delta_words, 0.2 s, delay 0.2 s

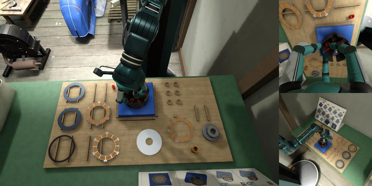R -43 494 250, -5 100 -8, 54 9 84, 29, tips 0 -23 152, 19 11 152, -20 12 153. Base. Camera 1450, -1 89 46, 100 1 0

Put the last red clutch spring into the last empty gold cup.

R left 31 up 13 away 34 cw 17 open 1i500500499m500501500 B500500500
